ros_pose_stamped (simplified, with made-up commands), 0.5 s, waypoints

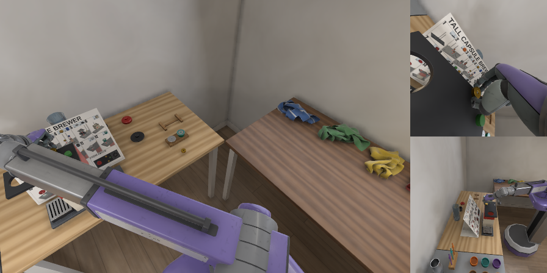R 707 365 304, 8 -32 -94, 100 2 8, 20, tips 14 31 121, 23 67 122, 6 65 123, -8 29 65, -17 31 56. Base. Camera 21 130 894, 55 -36 -75, -55 -84 0
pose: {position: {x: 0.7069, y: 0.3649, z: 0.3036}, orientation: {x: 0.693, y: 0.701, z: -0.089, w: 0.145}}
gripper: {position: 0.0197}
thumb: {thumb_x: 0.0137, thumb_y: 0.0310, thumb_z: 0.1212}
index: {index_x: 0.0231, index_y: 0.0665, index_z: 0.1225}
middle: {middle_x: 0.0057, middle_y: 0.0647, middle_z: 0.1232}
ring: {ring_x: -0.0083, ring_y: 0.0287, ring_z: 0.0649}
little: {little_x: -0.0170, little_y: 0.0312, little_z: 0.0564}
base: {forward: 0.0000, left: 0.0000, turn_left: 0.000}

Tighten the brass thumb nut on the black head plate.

pose: {position: {x: 0.7092, y: 0.3661, z: 0.3037}, orientation: {x: 0.901, y: 0.396, z: -0.141, w: 0.105}}
gripper: {position: 0.0051}
thumb: {thumb_x: 0.0181, thumb_y: 0.0409, thumb_z: 0.1184}
index: {index_x: 0.0223, index_y: 0.0606, index_z: 0.1215}
middle: {middle_x: 0.0055, middle_y: 0.0573, middle_z: 0.1204}
ring: {ring_x: -0.0084, ring_y: 0.0287, ring_z: 0.0636}
little: {little_x: -0.0166, little_y: 0.0313, little_z: 0.0570}
